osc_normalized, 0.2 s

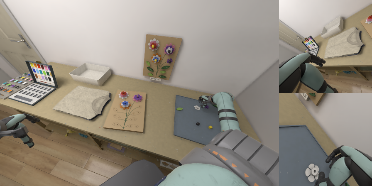R 259 -704 52, 0 1 -100, 80 -60 0, 17, tips 14 19 91, 14 60 91, 6 36 62. L 419 205 253, 0 0 -100, -100 0 0, 81, tips 13 10 103, 18 -89 104, 3 -90 105. Base. Head -30 40. Camera 113 -44 606, 60 -38 -70, -50 -87 5

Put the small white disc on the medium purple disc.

[-0.004, 0.002, -0.007, 0.000, 0.000, 0.000, 0.57, 0.000, 0.000, 0.000, 0.000, 0.000, 0.000, 0.000, 0.000, 0.000, 0.000, 0.000, 0.000, 0.000, 0.000, 0.000, -1.00, 0.000, 0.000, 0.000, 0.000, 0.000, 0.000, 0.000, 0.000, 0.000, 0.000, 0.000, 0.000, 0.000, 0.000]
